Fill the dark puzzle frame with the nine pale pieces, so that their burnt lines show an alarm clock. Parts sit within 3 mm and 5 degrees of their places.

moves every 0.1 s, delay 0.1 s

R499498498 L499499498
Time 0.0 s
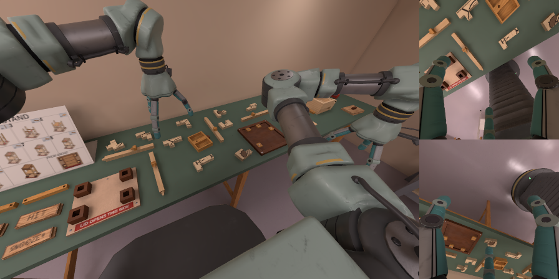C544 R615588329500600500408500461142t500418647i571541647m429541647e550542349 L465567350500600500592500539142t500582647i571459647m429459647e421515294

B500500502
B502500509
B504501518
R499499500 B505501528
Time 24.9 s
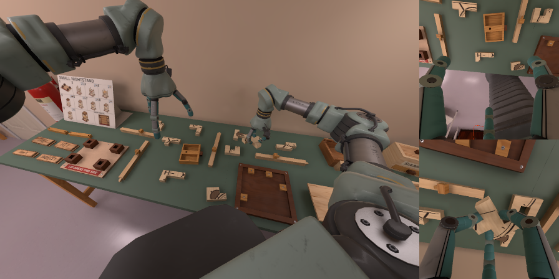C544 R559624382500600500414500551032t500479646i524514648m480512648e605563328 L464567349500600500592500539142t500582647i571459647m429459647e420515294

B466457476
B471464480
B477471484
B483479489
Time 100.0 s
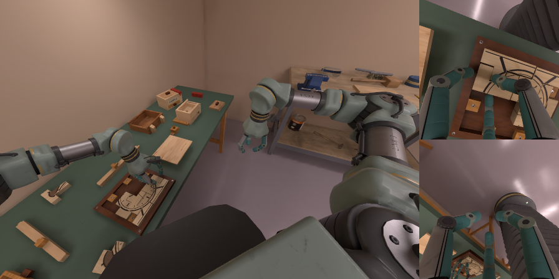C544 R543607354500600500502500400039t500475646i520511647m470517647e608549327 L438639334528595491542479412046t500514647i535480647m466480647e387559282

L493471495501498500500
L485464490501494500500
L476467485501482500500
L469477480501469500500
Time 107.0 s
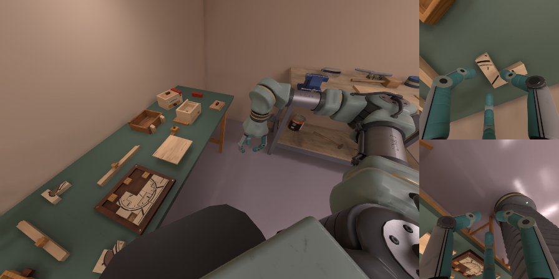C544 R543607355500600500502500400039t500475646i520511647m470517647e608549328 L312637263500600499465499406054t500533647i531482647m468482647e359564212

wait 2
L501501500
L501506500
L502513500501499500500
L502518500
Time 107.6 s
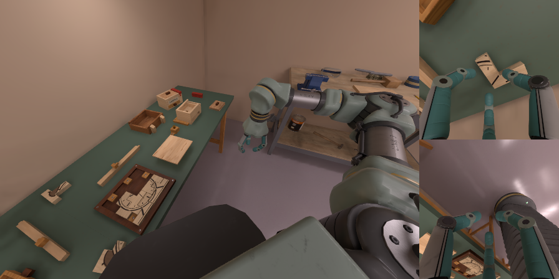C544 R543607355500600500502500400039t500475646i520511647m470517647e608549328 L312637263500600499465499406055t500535646i531482647m468482647e359564212

L502518499
L501514499
hold
hold
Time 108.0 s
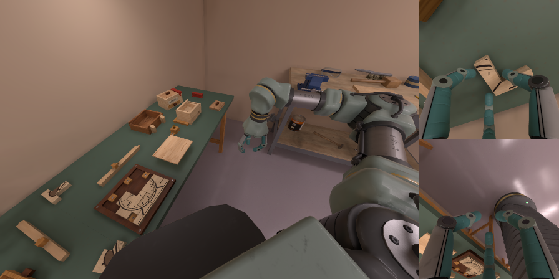C544 R543607355500600500502500400039t500475646i520511647m470517647e608549328 L312643263500600500466500406055t500535646i531482647m468482647e359567213

hold
hold
Lt500491501i493504500m507504500
hold
Lt500491500i493504500m507504500
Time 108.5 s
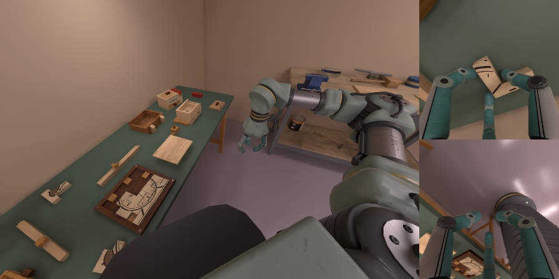C544 R543607355500600500502500400039t500475646i520511647m470517647e608549328 L312644263500600500466500406048t500531647i528484647m471483647e359567213

Li495503499m506504499
Lt500497499
Lt500495499i494504499m505503499
Lt500493498i493505499m506504499
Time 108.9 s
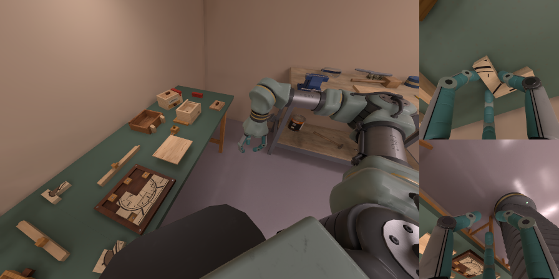C544 R543607355500600500502500400039t500475646i520511647m470517647e608549328 L312644263500600500466500406037t500527647i523486647m477486647e359567213

Lt500492497m507505498
Lt500491497i495506499m506506499
Lt500490496i497506498m504507498
Lt500489496i499507498m502508498
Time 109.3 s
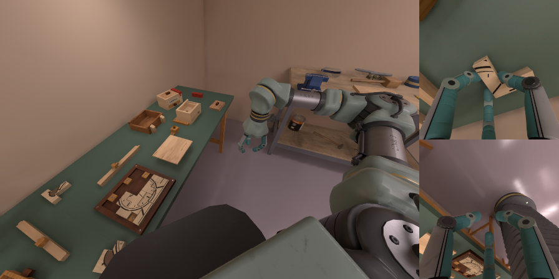C544 R543607355500600500502500400039t500475646i520511647m470517647e608549328 L312644263500600500466500406032t500526647i519487647m481487647e359567213

hold
L501499500
hold
L501495500
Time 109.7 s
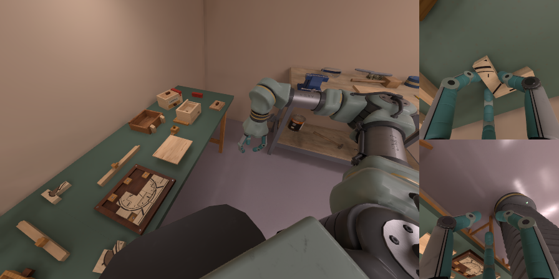C544 R543607355500600500502500400039t500475646i520511647m470517647e608549328 L312644263500600500466500406032t500526647i520487647m480487647e359567213

L501487499
L503473500500502500500
L505457502500505500500
L515449508500515500500
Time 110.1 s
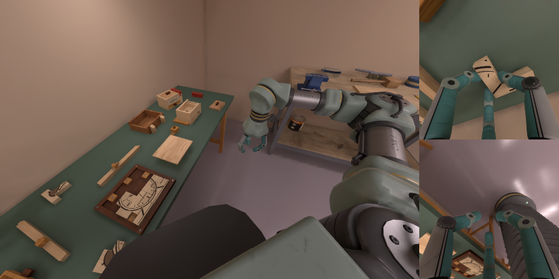C544 R543607355500600500502500400039t500475646i520511647m470517647e609549328 L312640263500600500465500406032t500526647i520487647m480487647e359566212

L528451516500528500500
L542463524500539500500
L551476530500545500500e498489503
L556487534499548500500
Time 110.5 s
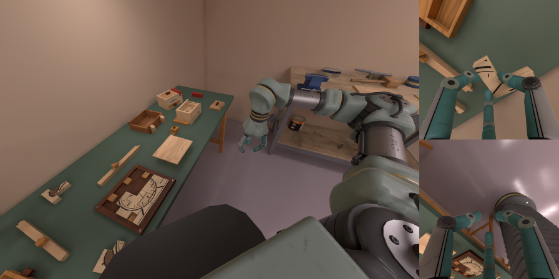C544 R543607355500600500502500400039t500475646i520511647m470517647e608549328 L321626269500600500439500421032t500526647i520487647m480487647e358560209

L559494535500549500500
L560497536500549499500
L560498535500549499500
L559498536500549499500
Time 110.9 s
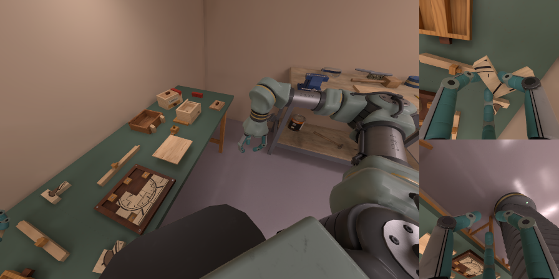C544 R543607355500600500502500400039t500475646i520511647m470517647e608549328 L339624280500600500407500464032t500526647i520487647m480487647e358558211

L559498536500549500500
L559499536500549500500
L560499535500548500500
L559498535500548500500
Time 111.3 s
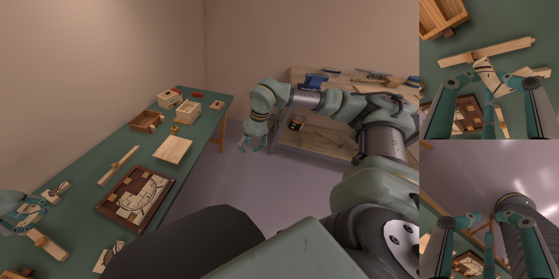C544 R543607355500600500502500400039t500475646i520511647m470517647e608549328 L358624292500600499402500518032t500526647i520487647m480487647e358559220

L559499535500548500500
L559498536500549499500
L559498536500549499500
L559498535500549499500
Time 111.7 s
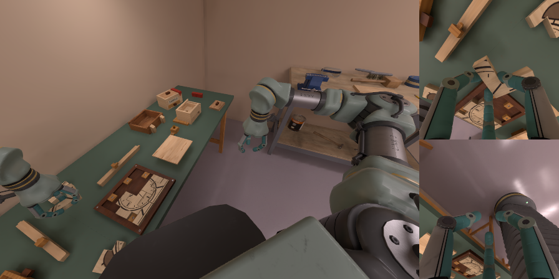C544 R543607355500600500502500400039t500475646i520511647m470517647e608549328 L376624303500600499425501566032t500526647i520487647m480487647e360560233

L559498535500549500500
L559499535500549500500
L559499535501549500500
L558502535501548499500
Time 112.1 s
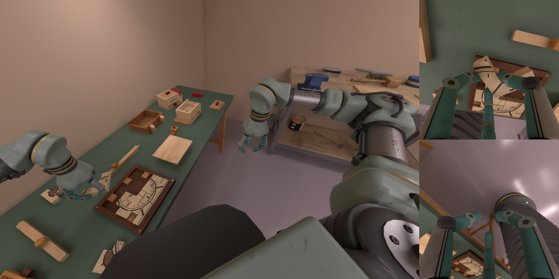C544 R543607354500600500502500400039t500475646i520511647m470517647e608549327 L393624314500600499464501593032t500526647i520487647m480487647e365559250

L557507534500548499500
L551515531500544499500
L540526524500535500500
L526530515501523500500
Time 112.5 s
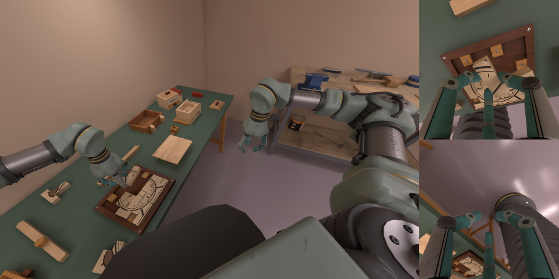C544 R543607354500600500502500400039t500475646i520511647m470517647e608549327 L413627326500600499522501598032t500526647i520488647m480487647e373558266

L514526507501512500500
L505516502
L501508499
hold
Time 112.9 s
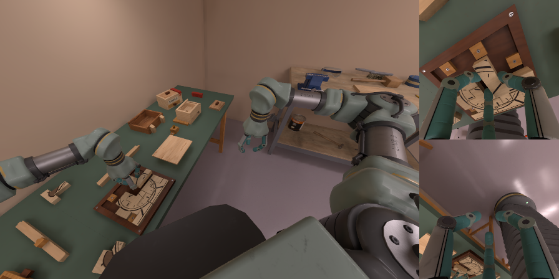C544 R543607354500600500502500400039t500475646i520511647m470517647e608549327 L418635329499600499536501593032t500526647i520488647m480487647e378563272

hold
hold
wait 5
L498499498500501500500
hold
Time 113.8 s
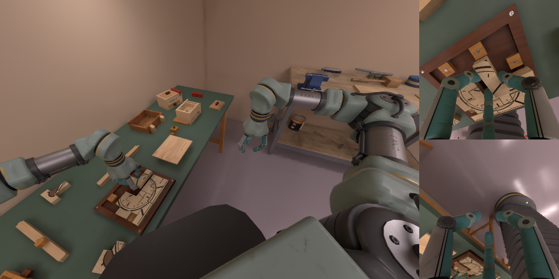C544 R543607354500600500502500400039t500475646i520511647m470517647e608549327 L418636329500600499536501593032t500526647i520488647m480487647e378564272

hold
L499499499500500500500
hold
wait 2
L500499498
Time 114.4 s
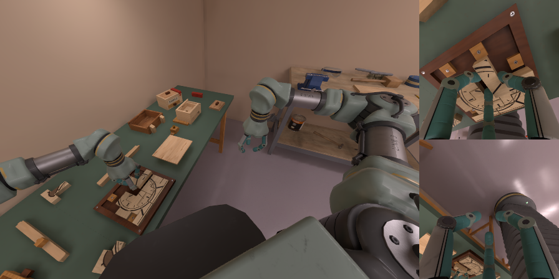C544 R543607354500600500502500400039t500475646i520511647m470517647e608549327 L417636329499600499537501593032t500526647i520488647m480487647e378563272

L501500498501500499500
L501502497
L500503498
L500504498
L500505499
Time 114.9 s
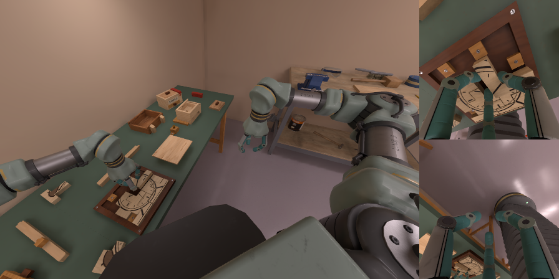C544 R543607354500600500502500400039t500475646i520511647m470517647e608549327 L418637329500600500537500593032t500526647i520488647m480487647e378564272

L500505499
L501505498
L501504498
L501504498
